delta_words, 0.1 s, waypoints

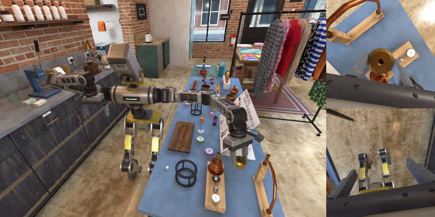R -392 470 751, 0 100 0, -99 0 14, 110. L 310 562 473, 12 95 -29, -91 -1 -41, 53. Base. Camera 751, -2 51 86, 100 4 0

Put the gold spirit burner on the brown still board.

R right 0 L right 0 tipaway 0 close 10 B469500497
